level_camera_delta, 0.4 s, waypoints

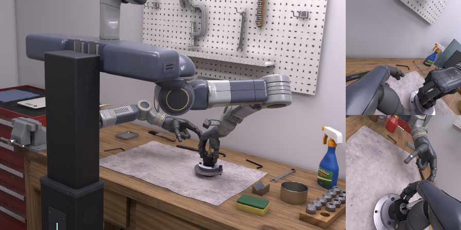R 167 602 1645, 0 100 0, -53 0 85, 52, tips 13 12 124, 24 79 125, 6 79 125, -10 40 64, -21 39 58. L 97 560 1751, 51 47 -72, -81 0 -58, 93, tips 15 7 124, 24 -101 125, 7 -101 125, -10 -40 66, -22 -39 59. Base. Camera 677, 1 26 97, 100 -4 0

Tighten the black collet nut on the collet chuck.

R501500499500473500501t501501500i500500500m500502500r500500502l501501500 L500500500500500500499t500500500m500500500r500500500l500500500 B500500500
